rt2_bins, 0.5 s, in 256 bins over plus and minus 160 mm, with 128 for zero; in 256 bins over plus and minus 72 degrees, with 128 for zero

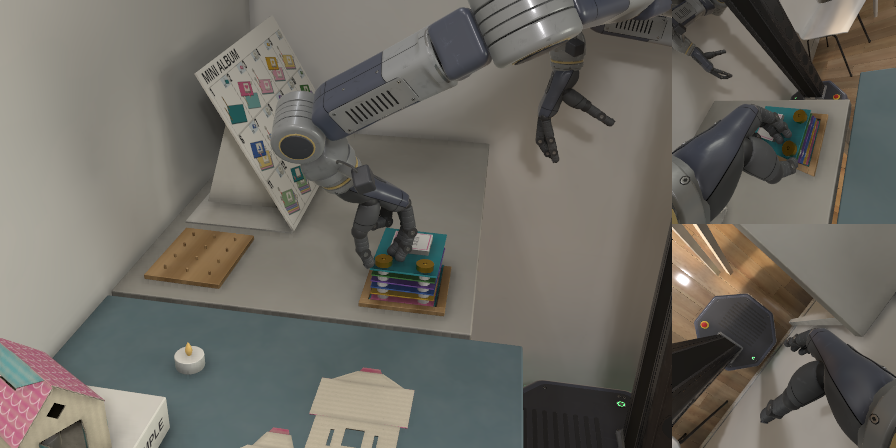R 103 -168 878, -65 4 -76, 76 7 -64, 96, tips 15 -12 123, 21 106 124, 4 106 125, -13 107 122, -28 104 102. L 402 336 874, -2 -1 -100, 73 68 -2, 30, tips 16 -24 124, 24 -70 126, 6 -69 125, -10 -41 66, -22 -39 59. Base. Camera 273 1249 1401, 19 -87 -46, -98 -21 0

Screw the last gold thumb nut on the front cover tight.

0 128 128 128 128 128 128 0 128 128 128 128 128 128 128 128 128 128 128 128 128 128 128 127 128 128 128 128 214 175 128 128 128 128 128 128 128 128 128 128 128 128 128 128 128 128 128 128
